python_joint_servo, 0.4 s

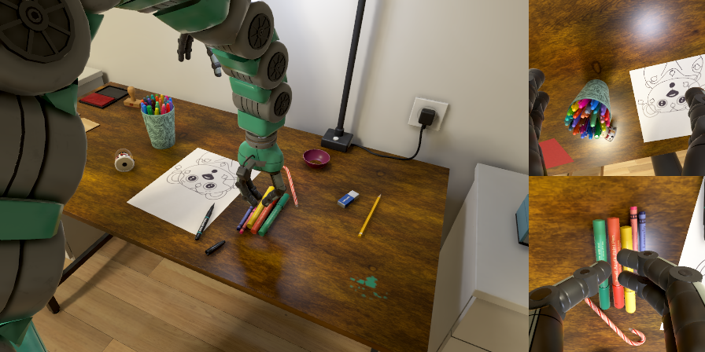R joints -7 13 -13 22 25 18 -104, 601 -31 74, 0 0 -100, -37 93 0, 5, tips 0 -14 144, 12 8 145, -12 8 145. L joints 8 17 2 8 -3 31 78, 740 352 230, 0 0 -100, 0 -100 0, 126, tips 0 75 145, 12 -74 147, -12 -74 147. Camera 184 -455 598, 56 56 -61, 72 -70 2
right.servo_j([-0.118, 0.223, -0.220, 0.388, 0.432, 0.307, -1.820])
right.gripper.move(0.005)
right.move_thumb(0.000, -0.014, 0.144)
right.move_index(0.012, 0.008, 0.145)
right.move_middle(-0.012, 0.008, 0.145)
left.servo_j([0.141, 0.304, 0.037, 0.146, -0.046, 0.549, 1.368])
left.gripper.move(0.126)
left.move_thumb(0.000, 0.075, 0.145)
left.move_index(0.012, -0.074, 0.147)
left.move_middle(-0.012, -0.074, 0.147)

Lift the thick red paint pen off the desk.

right.servo_j([-0.116, 0.227, -0.221, 0.385, 0.430, 0.307, -1.818])
right.gripper.move(0.001)
right.move_thumb(0.000, -0.009, 0.144)
right.move_index(0.012, 0.007, 0.145)
right.move_middle(-0.012, 0.007, 0.145)
